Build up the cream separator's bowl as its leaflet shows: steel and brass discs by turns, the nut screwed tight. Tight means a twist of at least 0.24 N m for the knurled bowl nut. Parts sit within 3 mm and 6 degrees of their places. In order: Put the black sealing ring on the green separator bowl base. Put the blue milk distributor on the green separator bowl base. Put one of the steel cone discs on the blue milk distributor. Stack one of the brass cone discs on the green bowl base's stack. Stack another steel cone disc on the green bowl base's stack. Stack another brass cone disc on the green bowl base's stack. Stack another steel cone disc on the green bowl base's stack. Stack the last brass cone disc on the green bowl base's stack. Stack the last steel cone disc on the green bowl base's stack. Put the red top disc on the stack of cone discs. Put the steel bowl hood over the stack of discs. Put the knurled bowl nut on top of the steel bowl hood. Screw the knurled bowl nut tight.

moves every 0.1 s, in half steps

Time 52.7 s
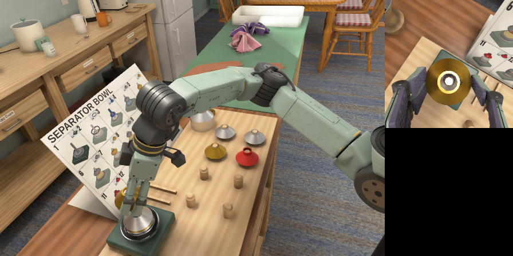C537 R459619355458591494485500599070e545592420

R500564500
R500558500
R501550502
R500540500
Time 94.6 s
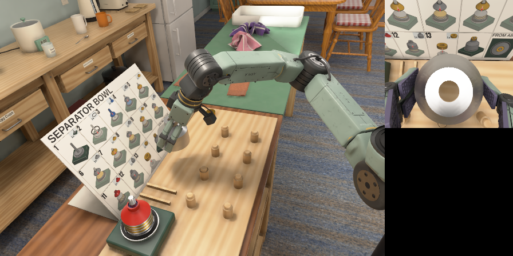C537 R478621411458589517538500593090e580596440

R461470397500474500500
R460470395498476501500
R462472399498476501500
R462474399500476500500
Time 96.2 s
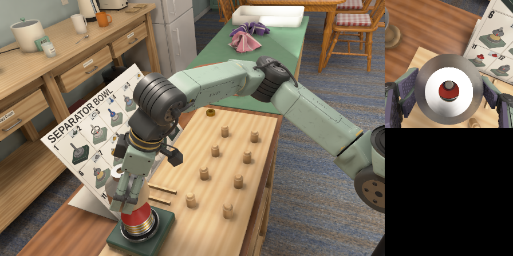C537 R457612355454589500499500600090e545586417

R501536502e498524510
R501554502
R500564500
R502564499
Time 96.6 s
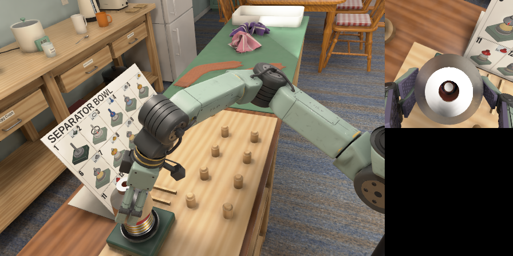C537 R457624355454589500499500600090e544591419

R502558499
R502552499
R500544500
R500534500
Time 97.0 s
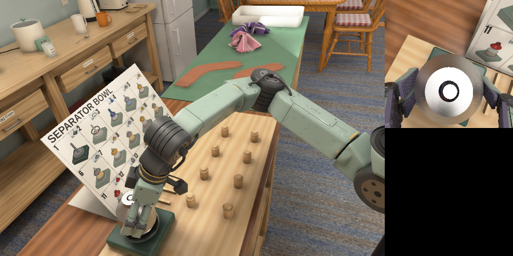C537 R457634355454589500499500600090e544596421

R501526502
R503514501
hold
hold
hold
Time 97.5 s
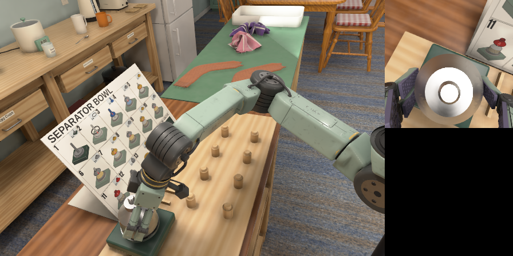C537 R457638355454589500499500600090e544598422

R500500500500500500514
R500500500500500500513
hold
hold
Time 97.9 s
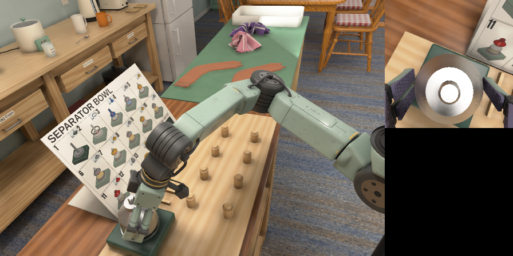C537 R457638355454589500499500600103e544598422

hold
hold
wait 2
R506478500
R513454501
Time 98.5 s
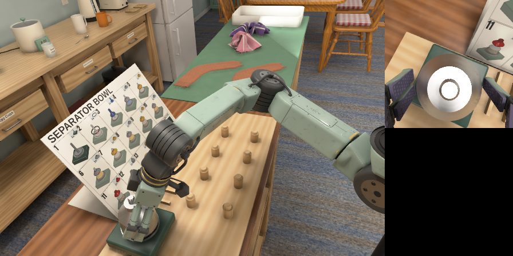C537 R458636355455589500499500600103e545597422

R525426509499504498500
R533416521500508494500
R542426548499510492500
R548448573501512491500
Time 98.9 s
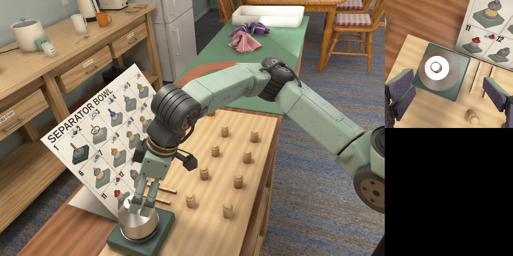C537 R466619362458591502505500600103e550590423

R548476595500516489500e556498540
R543498603500518489500e556510541
R539514607499518487500e556518541
R539522607499518487500
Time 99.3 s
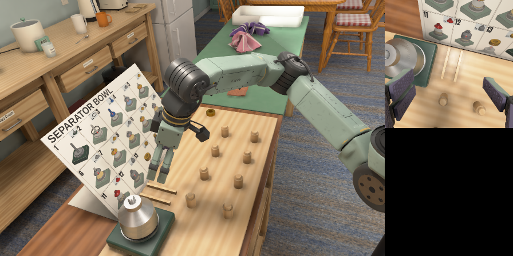C537 R475619384465594506517500599103e562591432

R538524606497518488500
R538524606497520488500
R537524604498520486500
R536524606498522486500
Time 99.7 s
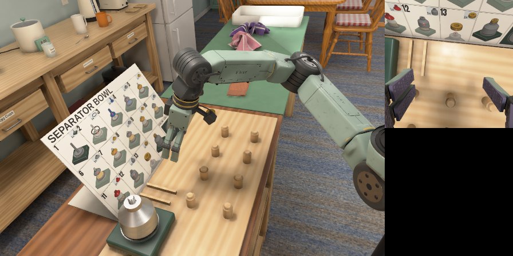C537 R482623403473596508529500596103e573595438

R536524606496522486500
R536522602495520489500
R537524604495520489500
R538524606495520489500
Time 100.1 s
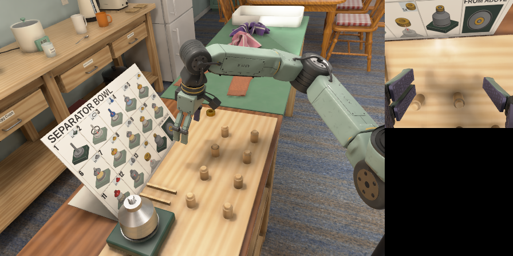C537 R490629428484598507545501589103e583598442

R534522603495518489500e538488503
R537522604495520489500e533484501
R537520604496520491500e525496503
R536524606496518491500
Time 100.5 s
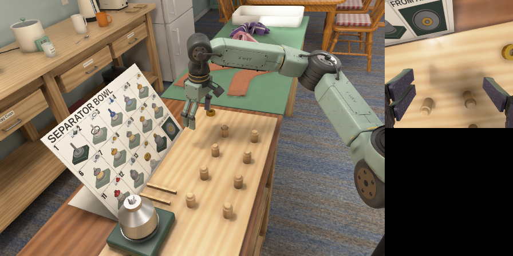C537 R498634450492600504557501582103e589597443

R536524606496516491500
R536524602495514493500
R535522600496514495500
R535522598498512494500
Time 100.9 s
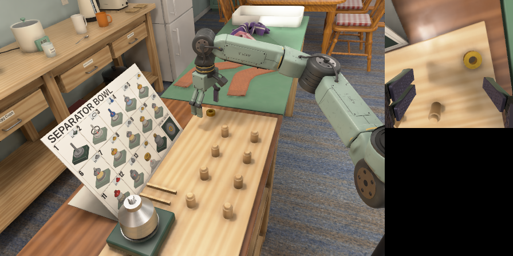C537 R506638472498600501565501576103e590600444

R526516573498508494500
R519512551498506496500
R506506526
R502502510
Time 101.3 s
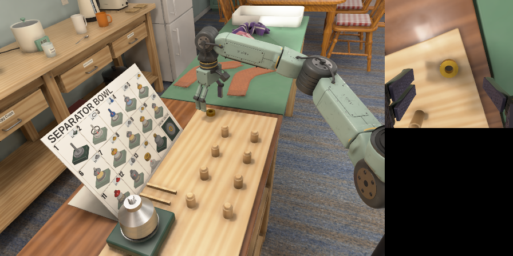C537 R509641482500600499568501573103e588601444

hold
hold
R496512502502500499460
R493526505502500499460
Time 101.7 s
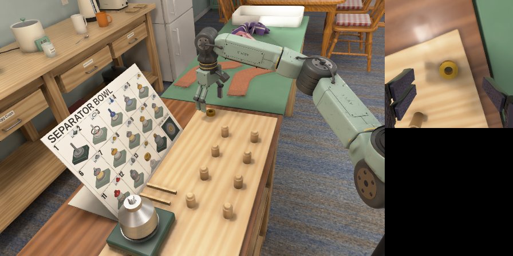C537 R509641482500600500568500573102e588601444

R494536502500500500460
R498538501500500500460
R500532500500500500466
R498524501
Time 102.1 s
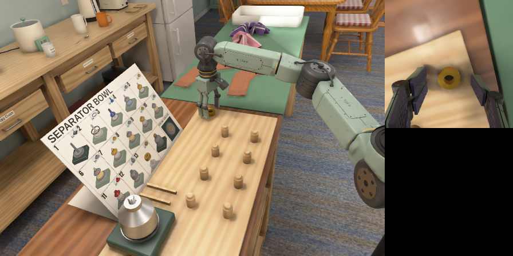C537 R508650482500600500568500573065e589605444

R500512500
R500504500
hold
R500500500
R500500500500500500466
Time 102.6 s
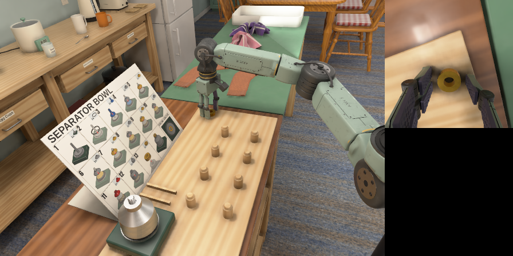C537 R508651482500600500568500573054e589606445

hold
hold
hold
hold
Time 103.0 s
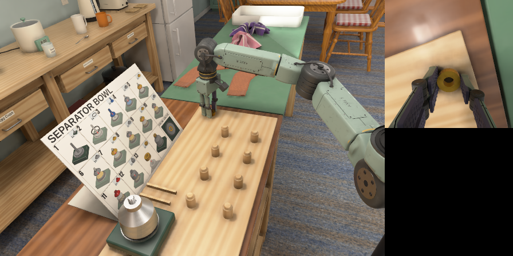C537 R508651482500600500568500573034e589606445

hold
hold
hold
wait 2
R499480498
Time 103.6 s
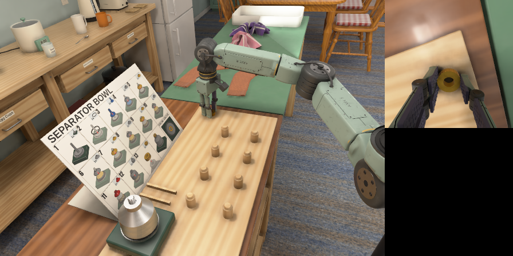C537 R508651482500600500568500573034e589606445

R496458491500498500500
R488440466500492500500
R478438442500486500500
R469446420500482500500
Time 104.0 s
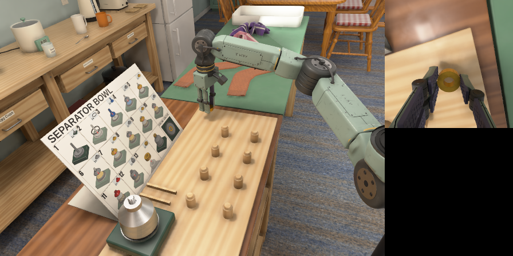C537 R506640476500600500564500577034e587600443

R465462411500482500500
R459472402498480501500
R461476401497478499500
R460476400497474499500
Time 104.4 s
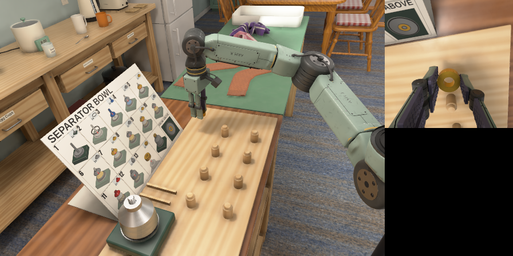C537 R499634458500600500554500584034e584597441

R461476401500474500500
R460476400500474500500
R460476400500474500500
R459478402498472501500
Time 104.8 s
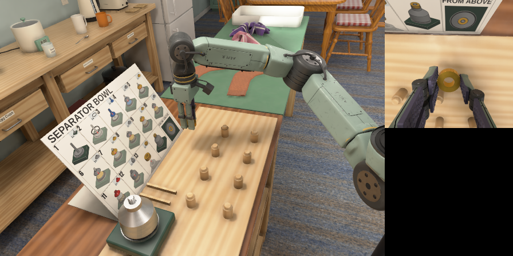C537 R489628435500600501534499594034e576594438

R458476400498472501500
R461476401498472501500
R461476401500472500500
R460476400500472500500
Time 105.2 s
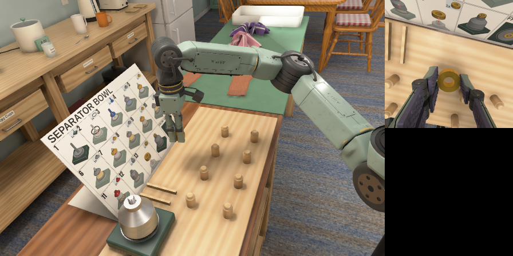C537 R481623414500600500514500599034e565591433

R460476400500472500500
R461476401500474500500
R461478401498474501500
R461480401498476501500
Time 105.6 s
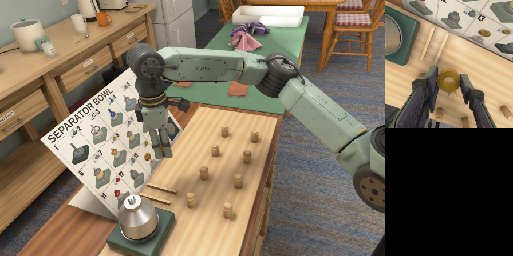C537 R473618392500600500494500600034e551588424

R460480404500476500500
R460480400500476500500
R460482400501478502500
R462486403499482503500
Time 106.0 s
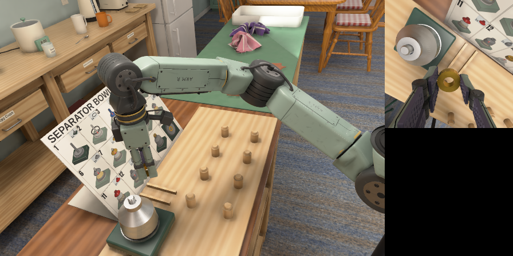C537 R464614371501600500478500597034e539586410

R464488409498484501500
R472494427500488500500
R480500452501492502500
R490500476
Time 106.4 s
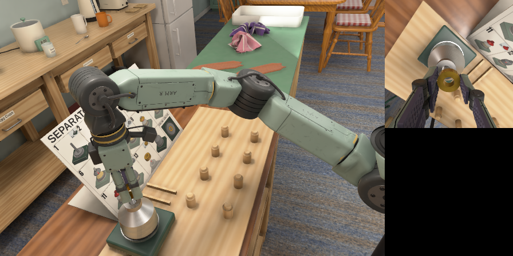C537 R458613356501600500469500595034e530585398

hold
hold
hold
R500512500
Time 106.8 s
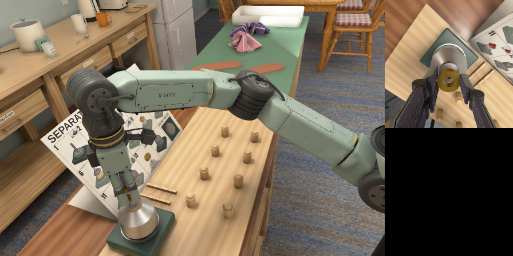C537 R458613355500600500468500595034e530585397

R500522500
R501526502
R501520502
R500512500
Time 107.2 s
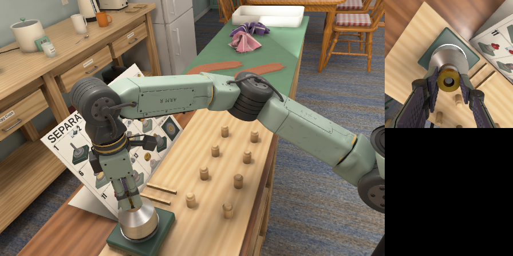C537 R458617355500600500468500595034e530587399

hold
hold
R500504500500546500500
R500502500500592500500
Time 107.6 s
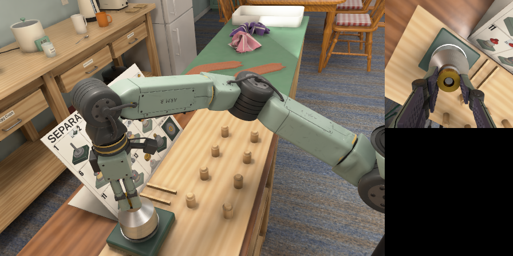C537 R458617355500600500489500599034e530587399

R500502500500612500500
R500500500500612500500
R500500500500614500500e510478498
R500500500500612500500
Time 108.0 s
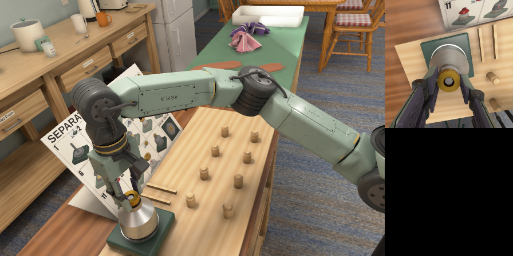C537 R458617355500600500558500581034e532583399

R501500502500610500500
R500500500500614500500
R500500500500610500500
R500500500500612500500e504494498
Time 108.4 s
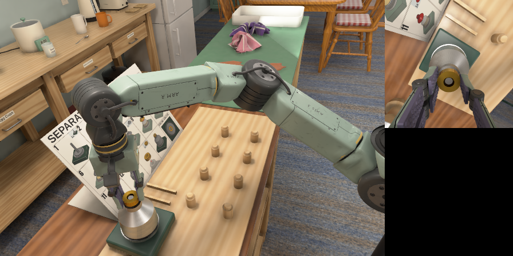C537 R458617355500600500599500513034e534579398

R500500500500610500500
R500500500500612500500
R500500500500614500500e498502501
R500500500500610500500
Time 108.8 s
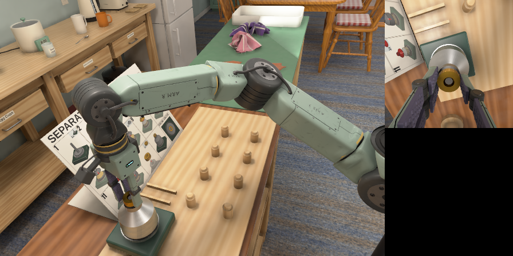C537 R458618355500600500571500429034e534579398

R500500500500612500500e500500500
R500500500502612499500e498506501
R500500500502612499500
R500500500500614500500e500500500
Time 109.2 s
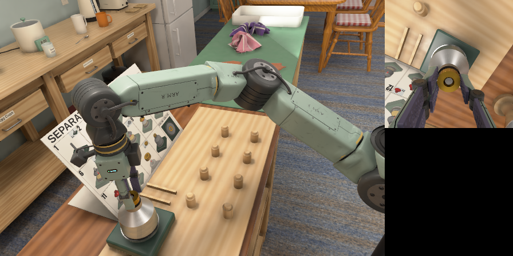C537 R458618355500600500496500400034e534579398

R500500500500614500500e498504501
R500500500500612500500
R500500500500612500500e498502501
R500500500502610499500
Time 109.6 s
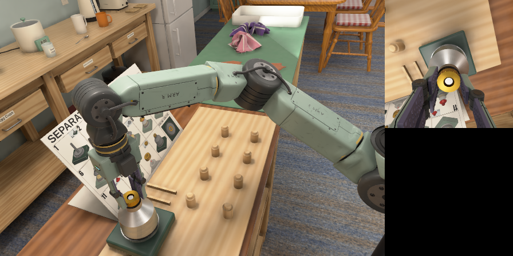C537 R458618355500600500425500434034e534579398

R500500500500612500500e499498498
R500500500500612500500e498506501
R500500500500612500500
R500500500500612500500
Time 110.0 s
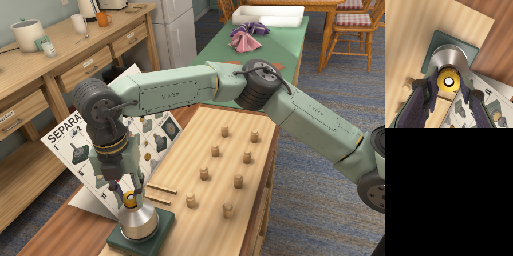C537 R458618355500600500401500511034e534579398

R500500500500612500500
R500500500500604500500
R500500500500566500500
hold
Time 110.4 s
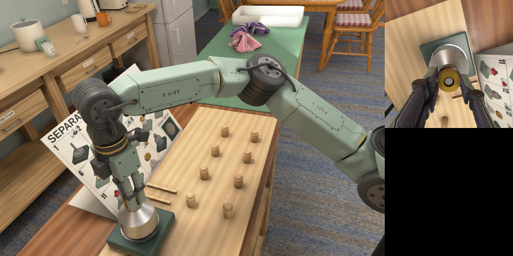C537 R458618355500600500424500565034e536575397

R500500500500504500500
hold
R500500500500500500515
R500500500500500500510
hold
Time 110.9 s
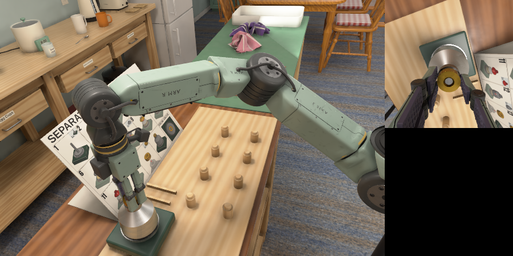C537 R458618355500600500425500566039e536575397

hold
R500500500500492500500
R500500500500454500500
R500500500500414500500
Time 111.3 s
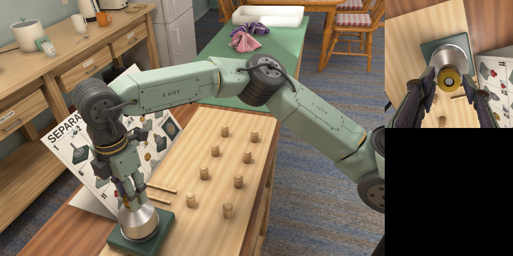C537 R458618355500600500421500561044e536576397

R500500500500392500500
R500502500500386500500
R500500500500386500500
R500500500500388500500
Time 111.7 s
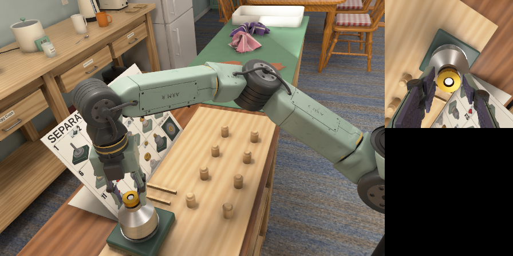C537 R458618355500600500402500479044e534580399

R500500500500386500500
R500502500500390500500
R500500500500386500500
R500500500500386500500
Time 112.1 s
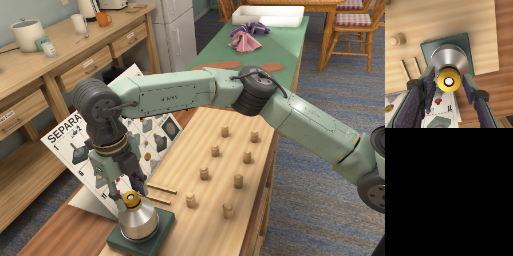C537 R458618355500600500450500413044e532584399

R500500500500388500500
R502502499500388500500
R500500500500388500500
R500500500500388500500
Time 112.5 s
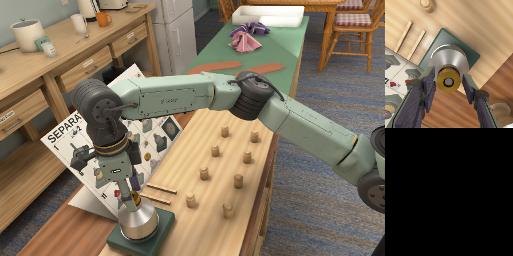C537 R458618355500600500530500405044e530587400

R500500500500388500500
R500502500500386500500
R500500500500386500500
R500500500500388500500e500500500
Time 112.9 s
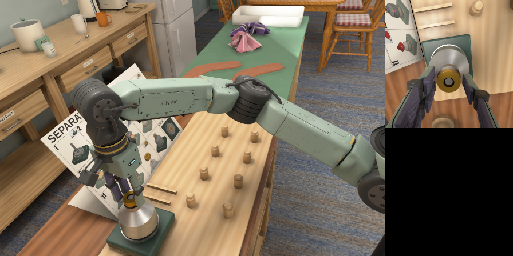C537 R458618355500600500585500448044e529590400

R500500500500386500500
R500500500500388500500
R500500500500388500500
R498500501500386500500e502494499
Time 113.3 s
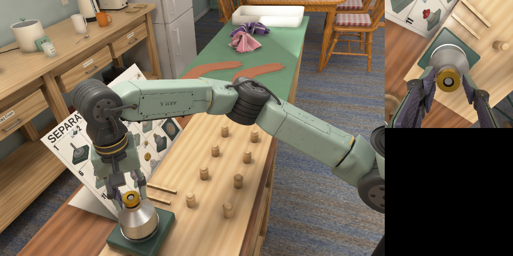C537 R458618355500600500593500537044e529591400

R500500500500386500500e504486500
R500498500500390500500
R500500500500386500500
R500502500500396500500
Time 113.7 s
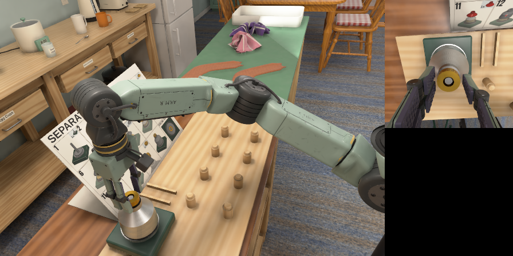C537 R458618355500600500535500594044e529590400

R500500500500434500500
R500500500500474500500
hold
hold
